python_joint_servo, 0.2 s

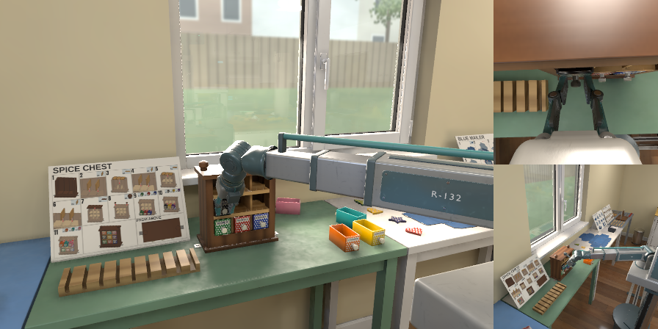R joints -37 90 99 99 -23 -63 41, 706 398 949, 58 1 -82, 2 -100 1, 28. Torso joints 640. Base. Camera -249 652 1318, 92 -31 -23, -32 -95 0
arm.servo_j([-0.648, 1.578, 0.099, 0.099, -0.396, -1.097, 0.724])
arm.gripper.move(0.028)
torso.move(0.640)
base.move(0.000, 0.000, 0.000)

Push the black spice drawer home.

arm.servo_j([-0.638, 1.578, 0.103, 0.103, -0.393, -1.092, 0.715])
